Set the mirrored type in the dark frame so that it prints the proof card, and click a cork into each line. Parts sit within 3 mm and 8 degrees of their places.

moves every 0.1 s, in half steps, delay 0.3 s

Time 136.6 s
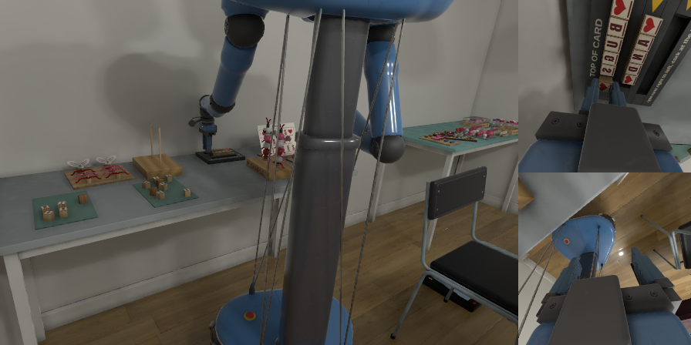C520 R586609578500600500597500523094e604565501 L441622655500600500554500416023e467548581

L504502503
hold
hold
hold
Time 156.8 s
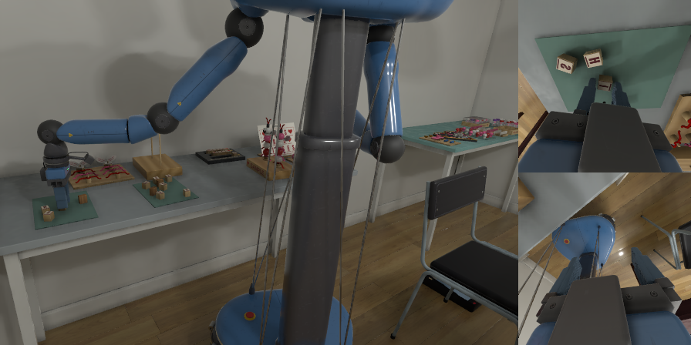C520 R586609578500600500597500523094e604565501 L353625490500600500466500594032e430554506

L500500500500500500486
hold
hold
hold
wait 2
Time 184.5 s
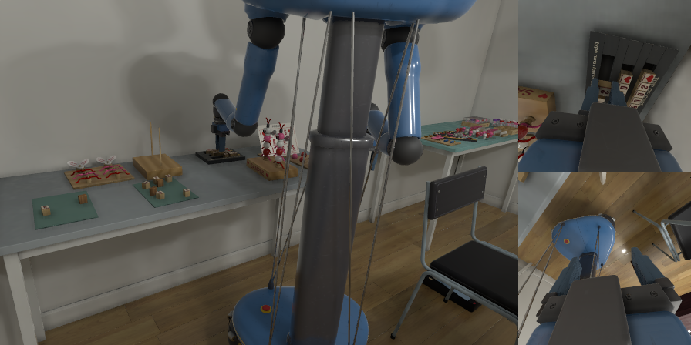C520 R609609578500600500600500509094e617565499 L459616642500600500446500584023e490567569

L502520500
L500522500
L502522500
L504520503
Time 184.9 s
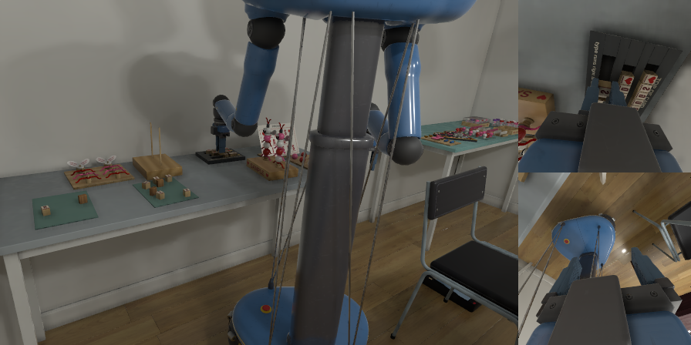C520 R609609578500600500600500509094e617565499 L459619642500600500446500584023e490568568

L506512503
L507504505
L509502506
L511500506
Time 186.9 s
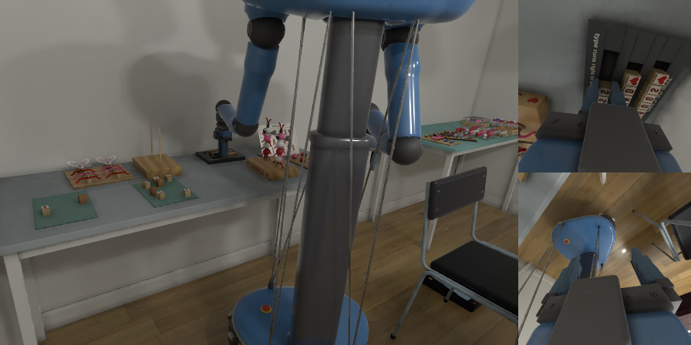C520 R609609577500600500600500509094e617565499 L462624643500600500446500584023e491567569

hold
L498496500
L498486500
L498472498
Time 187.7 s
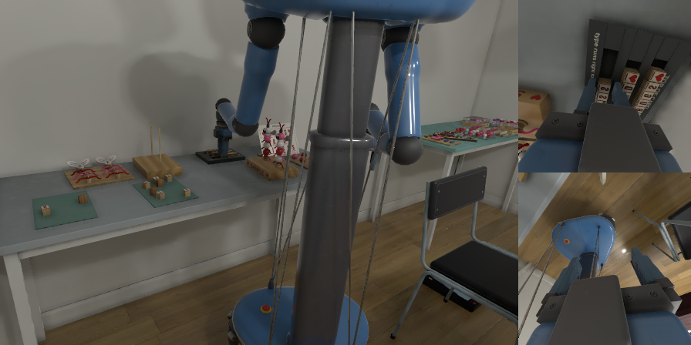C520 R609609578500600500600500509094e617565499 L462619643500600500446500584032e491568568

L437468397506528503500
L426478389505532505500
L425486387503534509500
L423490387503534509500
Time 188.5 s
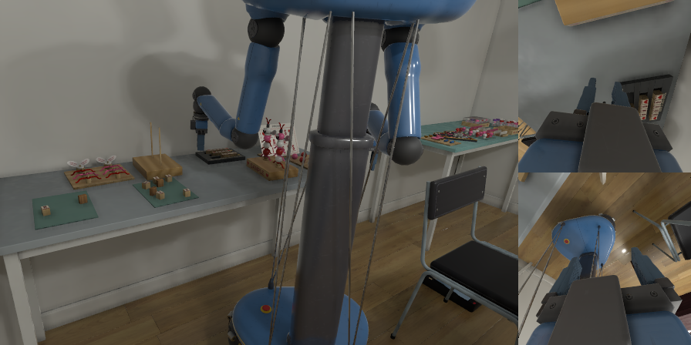C520 R609609577500600500600500509094e617565499 L436606602495600507484493598032e493575544

L426498381491534505500
L425500383491534503500
L433510388492532499500
L439520397493528495500
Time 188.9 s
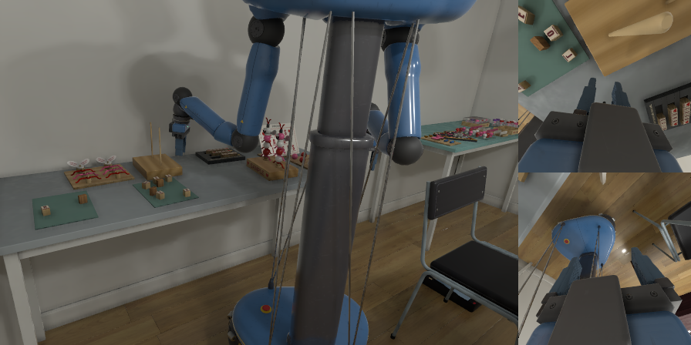C520 R609609577500600500600500509094e617565499 L420605576492600505510496599032e491575539

L451526413493524491500
L460530431495520491500
L469538451497516493500
L477540466497510495500
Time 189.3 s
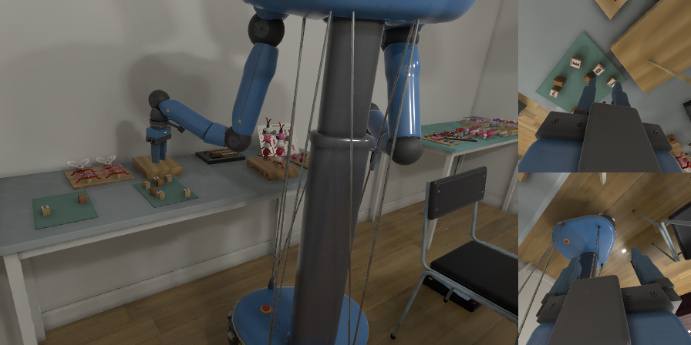C520 R609609577500600500600500509094e617565499 L406607553495600502533499595032e483573537

L487534482
L495524493500502502500
hold
L500502500500500500500
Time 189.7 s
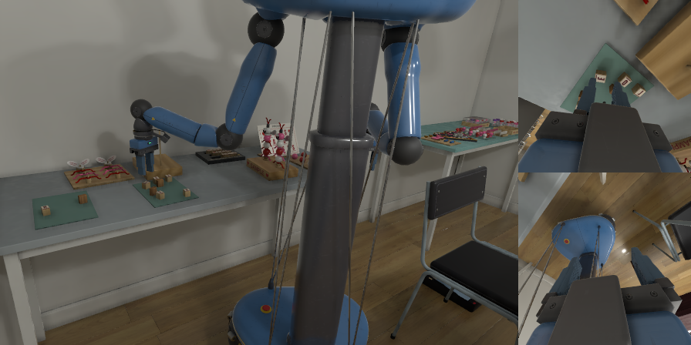C520 R609609577500600500600500509094e617565499 L400616543501600500542499591032e478572535

hold
hold
hold
hold
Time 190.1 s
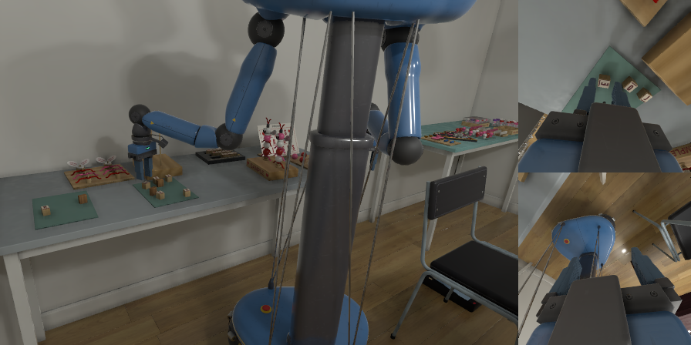C520 R609609577500600500600500509094e617565499 L400618542500600500543500590032e478572535

hold
L502514500
L500528500
L500532500
L500528500
L502516500
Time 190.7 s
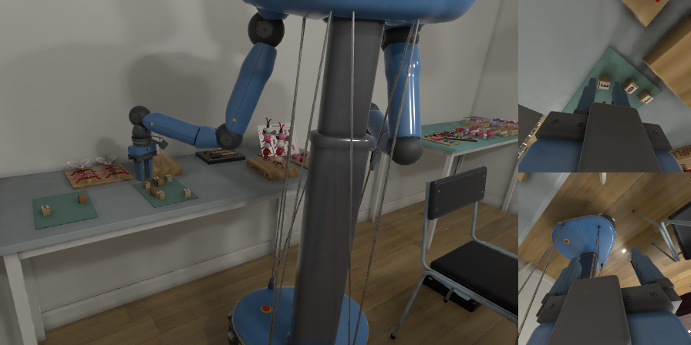C520 R609609577500600500600500509094e617565499 L400621542500600500543500590032e479572535

hold
hold
hold
L500500500500500500486
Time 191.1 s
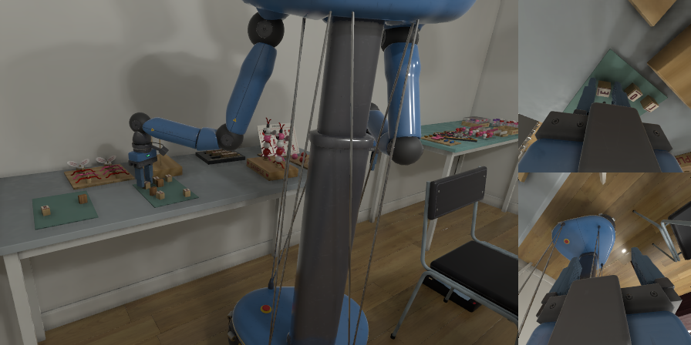C520 R609609578500600500600500509094e617565499 L400625542500600500543500590032e479572535

hold
hold
L500498500
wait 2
L500498500500500500494
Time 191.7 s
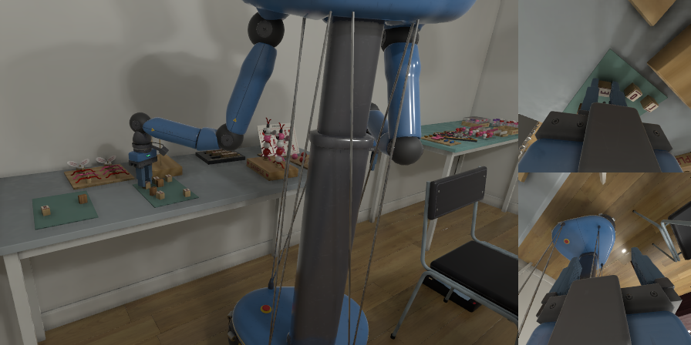C520 R609609578500600500600500509094e617565499 L400625542500600500543500590023e479572535

L500484500
L502468502500498500500
L510450514500494500500
L521438532500490502500
L539442563501482504500
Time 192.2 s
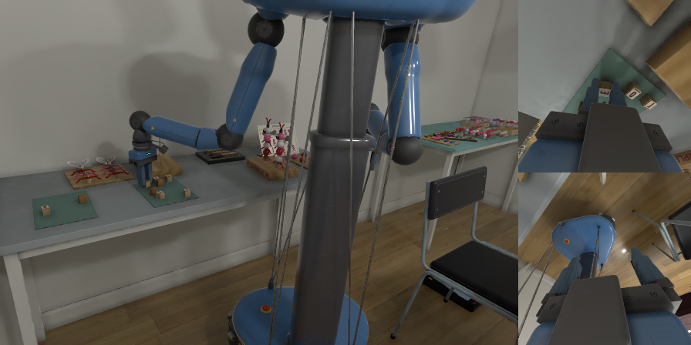C520 R609609578500600500600500509094e617565499 L400621542500600500542500591023e479572535

L552452593503472507500
L561466615505466507500
L567476626507464507500
L573486629508462503500
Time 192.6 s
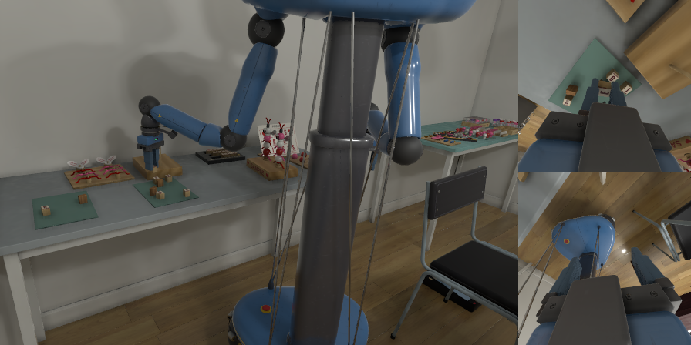C520 R609609577500600500600500509094e617565499 L408609556496600501529500596023e485574538

L575492627510462500500
L575492627510462498500
L575492629509462495500
L575496629505462493500
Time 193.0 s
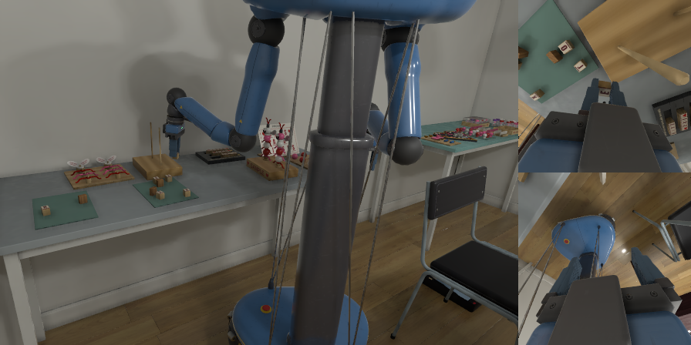C520 R609609578500600500600500509094e617565499 L424605584492600504501496600023e491575541

L577502628501462492500
L574510621499464492500
L569514612495468491500
L558520594495472491500
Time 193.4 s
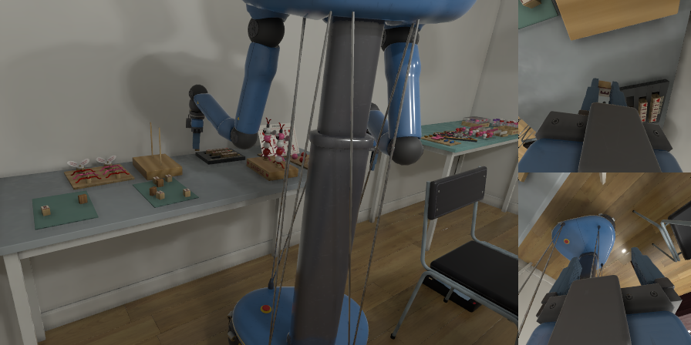C520 R609609577500600500600500509094e617565499 L440604612494600505472493596023e491573551

L546526578495476493500
L533534560496482497500
L521538544498488500500
L512536524500494498500
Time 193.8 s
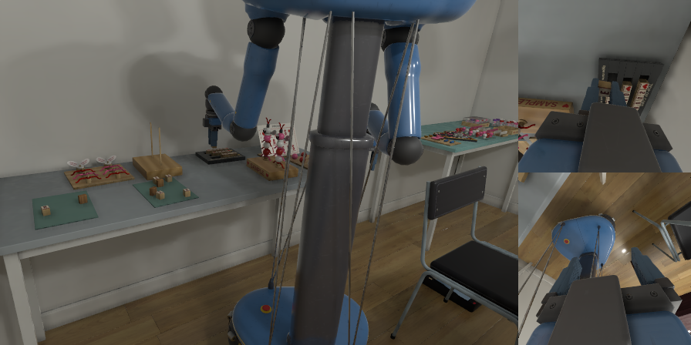C520 R609609578500600500600500509094e617565499 L453609634499600500451499587023e489569564

L505526509502496498500
L500514502502498500500
hold
hold
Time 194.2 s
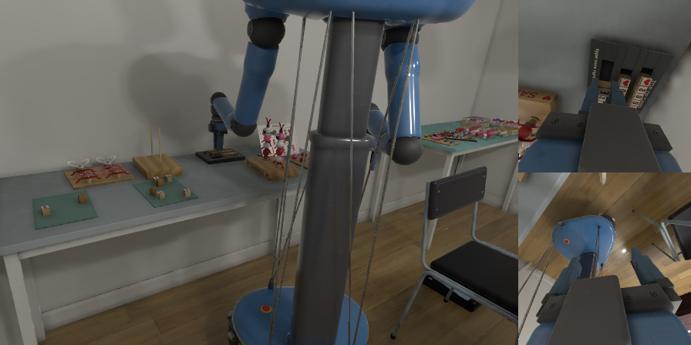C520 R609609578500600500600500509094e617565499 L457616640500600500446501584023e489568568

hold
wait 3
L500506500
L500514500
L502520500
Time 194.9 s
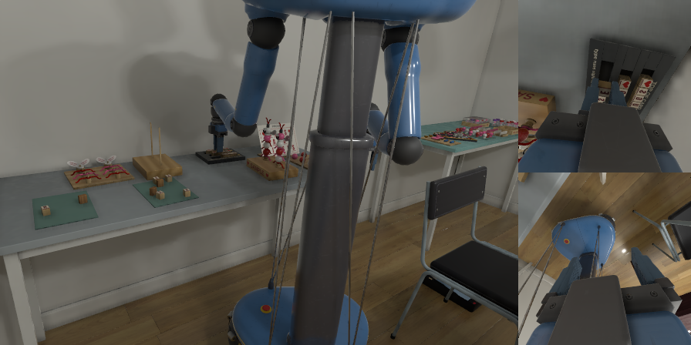C520 R609609578500600500600500509094e617565499 L456617640500600500446500584023e489568568

L502522500
L502522500
L502520502
L504512503
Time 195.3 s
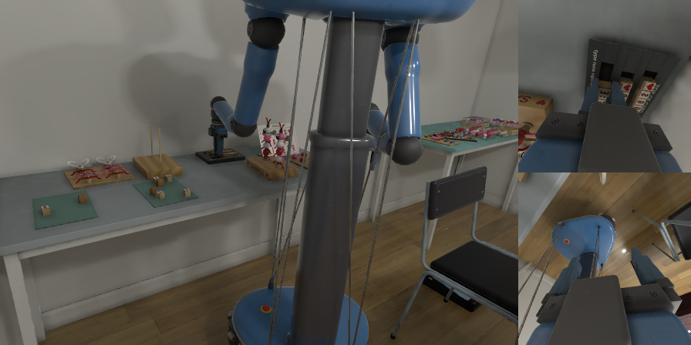C520 R609609578500600500600500509094e617565499 L457621640500600500446500584023e490568568

L506506503
hold
hold
L502500500500500500510
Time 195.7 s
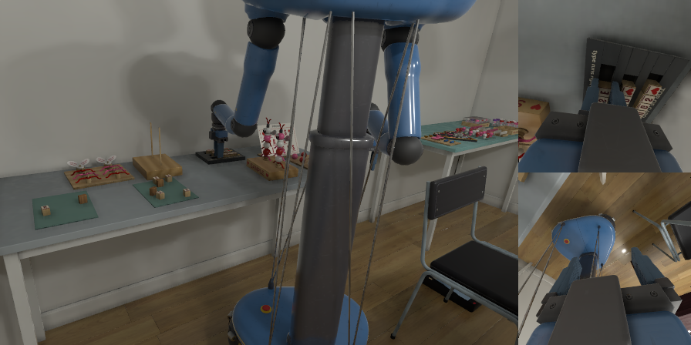C520 R609609578500600500600500509094e617565499 L457624641500600500446500584023e490568568

L502500500500500500509
hold
hold
hold
hold
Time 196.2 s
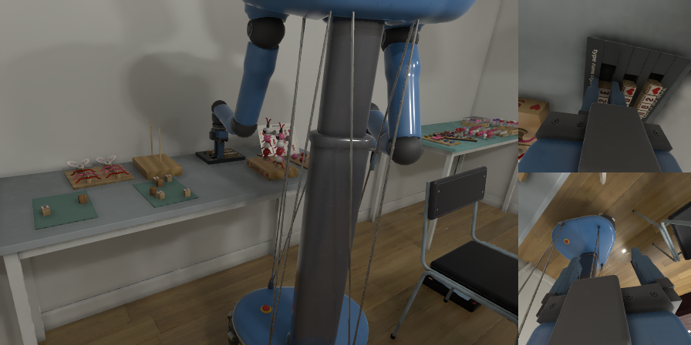C520 R609609577500600500600500509094e617565499 L458624641500600500446500584032e490568567

L498496500
L498484500
L498470498
L495454481
L488444458500498500500
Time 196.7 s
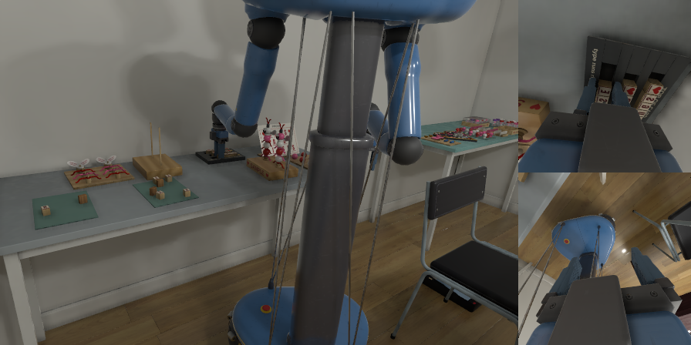C520 R609609578500600500600500509094e617565499 L458623641500600500446500584032e490568568

L477448428502492500500
L463456399504490503500
L454468379507490505500
L449478371507488507500
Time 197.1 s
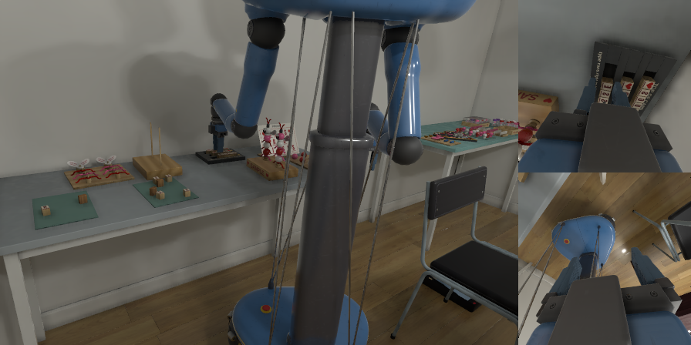C520 R609609578500600500600500509094e617565499 L456613634500600501444499583032e491570561

L450488365505486507500
L455494363503488507500
L457496362501488506500
L455494361497488506500
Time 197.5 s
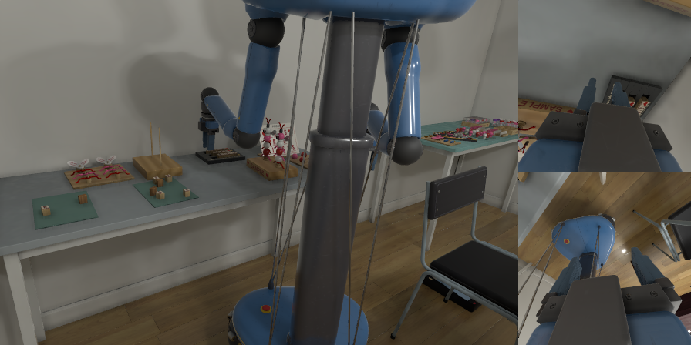C520 R609609577500600500600500509094e617565499 L445606607495600506437492578032e496575543

L455494361495488505500
L455494363495486503500
L455496363495486503500
L455500361493488503500
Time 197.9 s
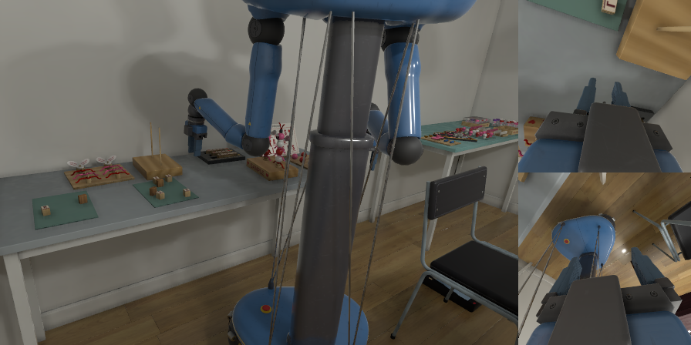C520 R609609577500600500600500509094e617565499 L436605577491599506431489572032e505576533

L457510364494488499500
L459520372493488495500
L469528390493490491500
L477536411496492487500
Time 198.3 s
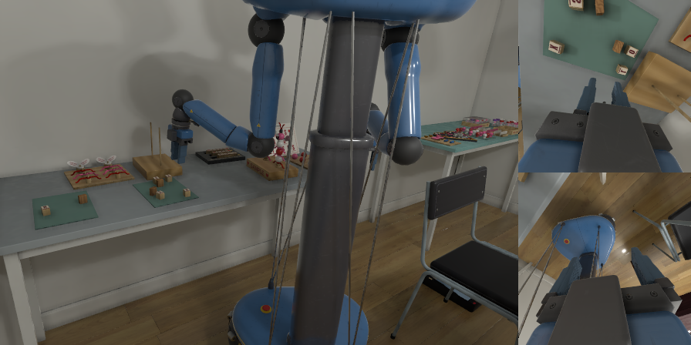C520 R609609578500600500600500509094e617565499 L426604547489599503425489565032e505576533

L486540435498494490500
L491540454499496492500
L498534475499498494500
L500524490
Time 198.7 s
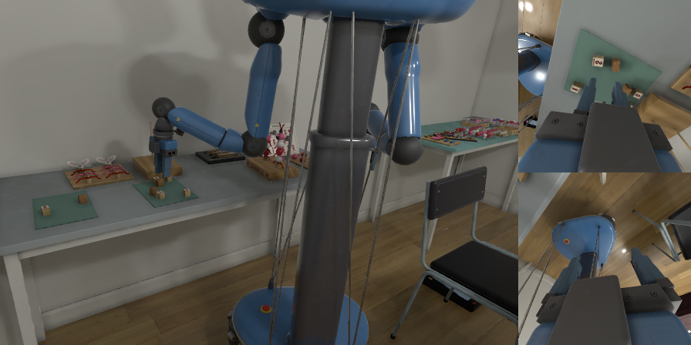C520 R609609577500600500600500509094e617565499 L420611524496600500420497560032e498576532

L501514496
L500504500500500500500
hold
hold
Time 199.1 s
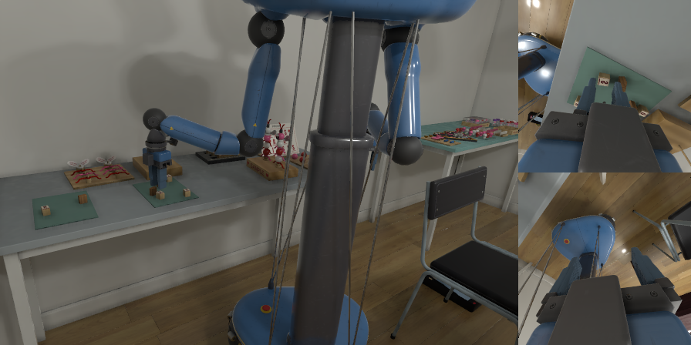C520 R609609577500600500600500509094e617565499 L420617520500600500419500558032e497576531

hold
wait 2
L502516498
L502530498
L500532500
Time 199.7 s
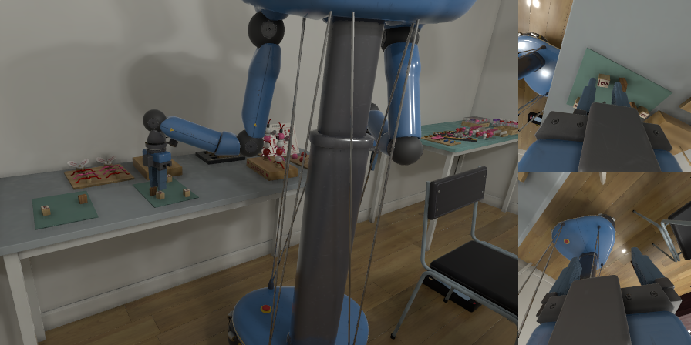C520 R609609577500600500600500509094e617565499 L420618520500600500419500558032e497576531

L500526500
L500516500
hold
hold
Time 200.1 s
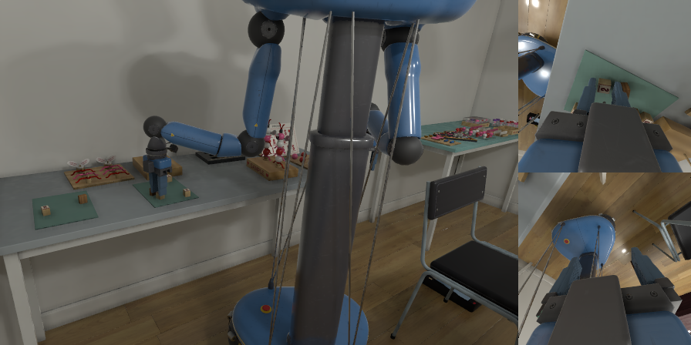C520 R609609577500600500600500509094e617565499 L420624520500600500419500558032e498576531

hold
L500498500500500500486
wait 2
L500500500
hold
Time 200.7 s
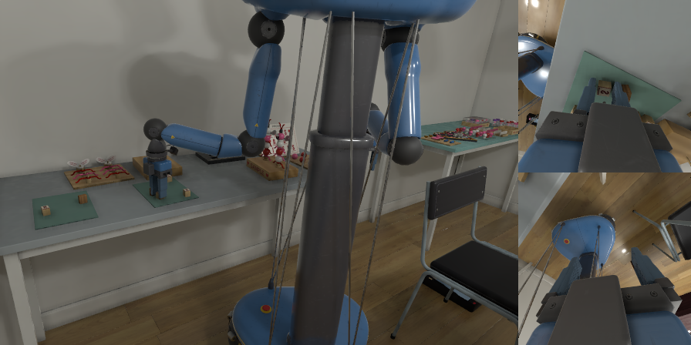C520 R609609577500600500600500509094e617565499 L420625520500600500419500558032e498576532

hold
L500492500500500500494
L500478500
L503462509
L506446523500502502500
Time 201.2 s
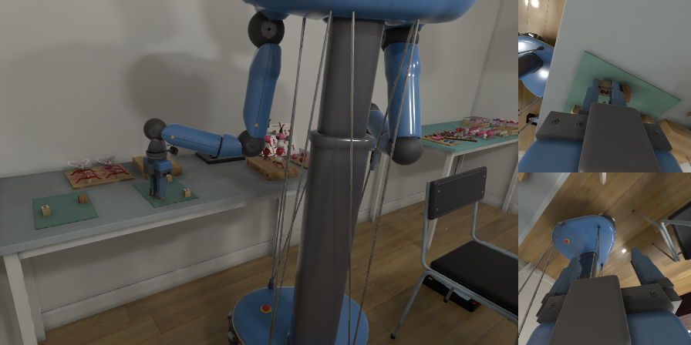C520 R609609577500600500600500509094e617565499 L420625520500600500419500558023e498576531

L512440551499504506500
L521446584500508510500
L529458610502510510500
L533466627505512509500
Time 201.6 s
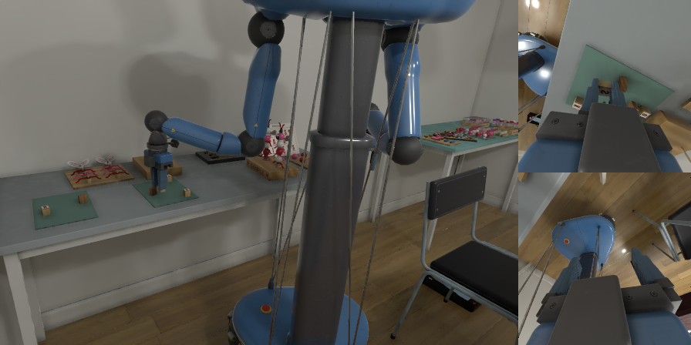C520 R609609577500600500600500509094e617565499 L421615523498600499419499559023e499576532

L535476637507512507500
L537488637508512503500
L537494637506512499500
L537496639506514499500
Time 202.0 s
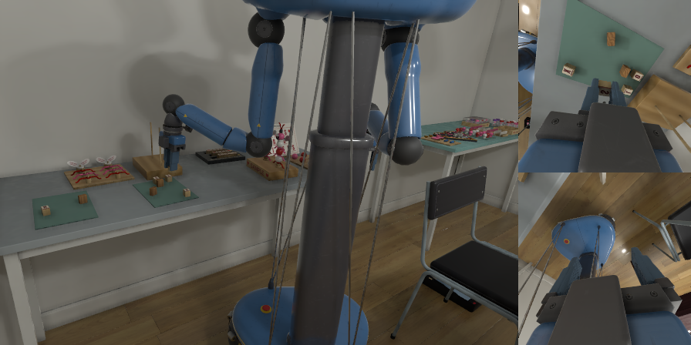C520 R609609578500600500600500509094e617565499 L427606549490600501425492566023e506576532

L539498640506514499500
L539496640505512497500
L539496640503512496500
L540500642501514494500
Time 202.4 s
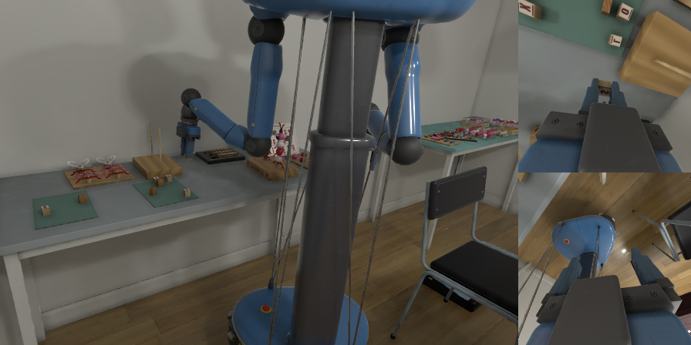C520 R609609577500600500600500509094e617565499 L435604579490599506432489572023e502576535

L542506632499514492500
L540512618493512491500
L535518601491510493500
L527524583493508495500
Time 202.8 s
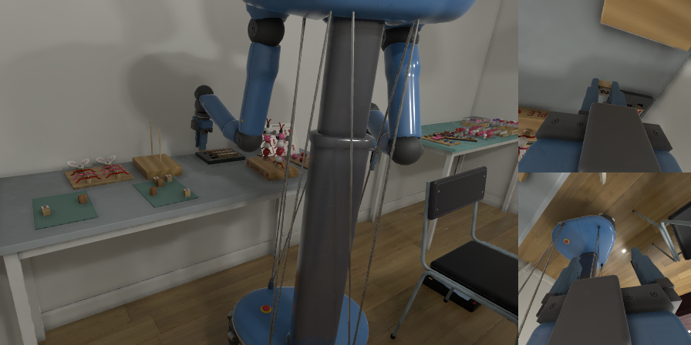C520 R609609577500600500600500509094e617565499 L444604610494600507439491579023e493574550

L520530566495506495500
L512538551
L505538533500502498500
L501530516500502500500
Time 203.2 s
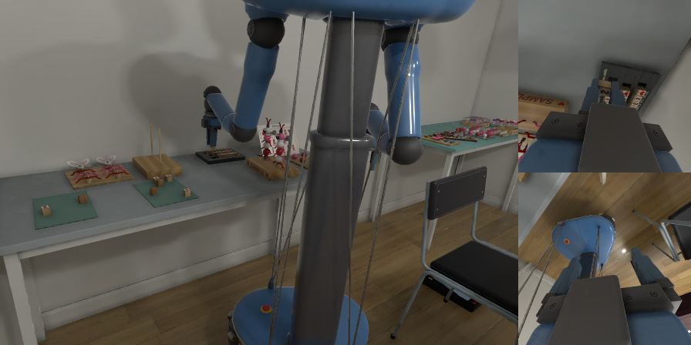C520 R609609578500600500600500509094e617565499 L451609631499600501444499583023e489569564

L499518504
L500508500
hold
hold
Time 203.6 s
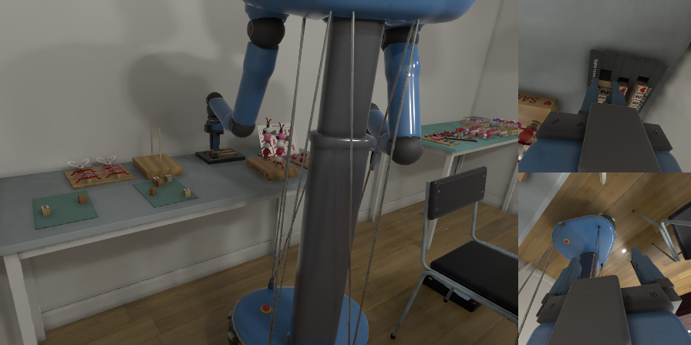C520 R609609578500600500600500509094e617565499 L452616637500600499446501584023e488568567

hold
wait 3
L500506500
L498514500
L498520500
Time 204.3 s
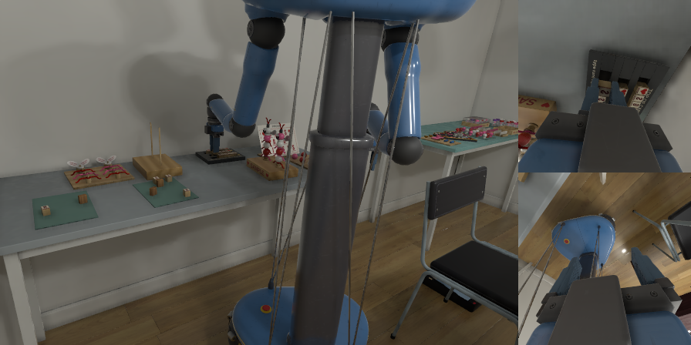C520 R609609578500600500600500509094e617565499 L452617637500600500446500584023e488568567

L500522500
L502522500
L504520501
L506514503
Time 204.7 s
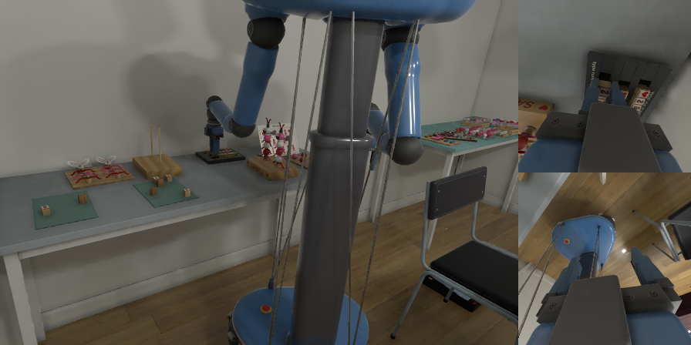C520 R609609578500600500600500509094e617565499 L452620637500600500446500584023e488568566

L505510505
hold
L500500500
L500500500
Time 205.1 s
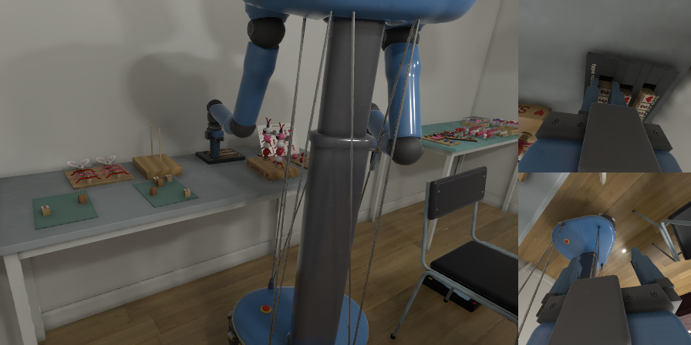C520 R609609577500600500600500509094e617565499 L453624638500600500446500584023e489568566

hold
L500500500500500500510
L500500500500500500509
hold
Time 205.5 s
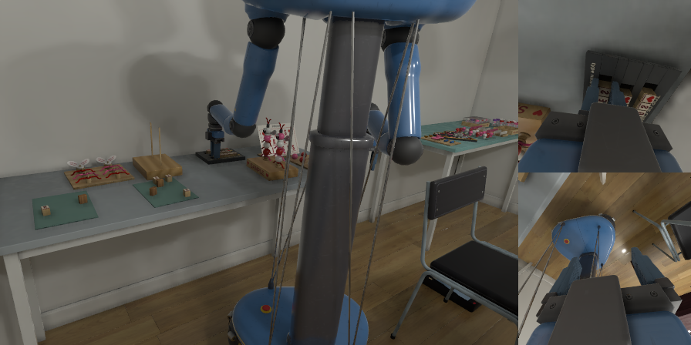C520 R609609577500600500600500509094e617565499 L453624638500600500446500584023e489568566

hold
L500496500
L500484500
L499468496
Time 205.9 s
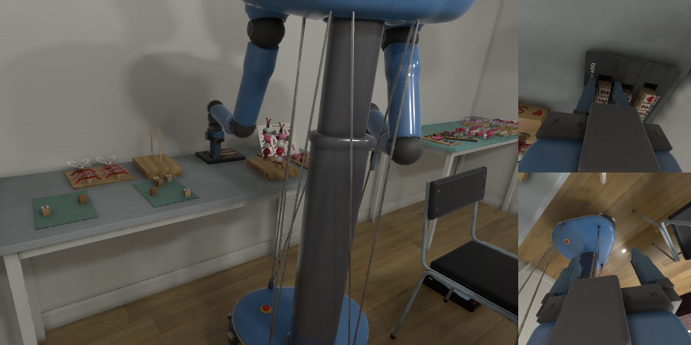C520 R609609578500600500600500509094e617565499 L453624638500600500446500584033e489568566

L493452479500506500500
L483442455500512500500
L468444420502522500500
L452454393506530503500
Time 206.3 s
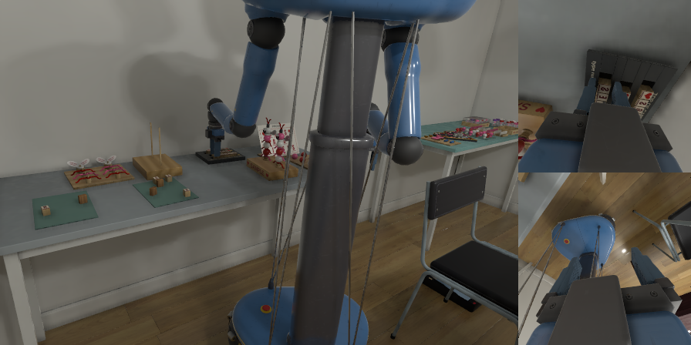C520 R609609578500600500600500509094e617565499 L453619637500600500446500584032e489569565

L443468376507536507500
L440480369504538511500
L440488363502538510500
L443492361498538510500
